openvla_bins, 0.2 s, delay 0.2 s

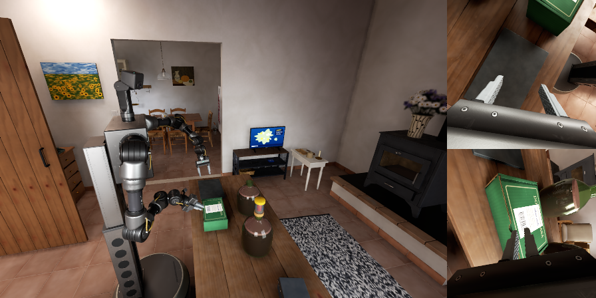R -148 386 1246, 70 46 54, 63 -75 -19, 13. L -157 209 1578, 19 98 1, -88 18 -44, 75. Base. Camera 930, 0 -93 -37

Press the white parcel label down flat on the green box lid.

147 121 135 118 128 133 0 128 128 128 128 128 128 174 128 128 128
